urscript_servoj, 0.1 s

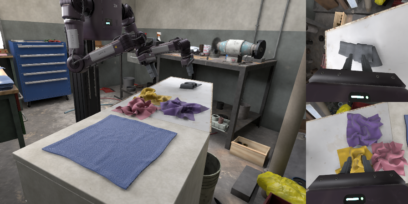R joints 4 9 -23 119 -36 -93 61, 474 -81 945, 48 0 -88, 0 -100 0, 33. L joints 20 14 2 89 -52 -94 39, 574 316 905, 27 29 -92, -10 -94 -32, 26. Torso joints 785. Base. Camera 910 -1006 1160, -40 85 -34, 90 44 4
servoj([0.0654, 0.1581, -0.3952, 2.0746, -0.6357, -1.6210, 1.0566]) # right
rq_move(178) # right
servoj([0.3546, 0.2424, 0.0267, 1.5487, -0.9044, -1.6384, 0.6772]) # left
rq_move(194) # left
set_torso([0.785])
set_base([0.000, 0.000, 0.0000])

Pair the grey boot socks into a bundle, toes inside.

servoj([0.0650, 0.1597, -0.3960, 2.0747, -0.6356, -1.6199, 1.0578]) # right
servoj([0.4118, 0.1870, 0.2010, 1.4497, -1.0172, -1.6458, 0.6005]) # left
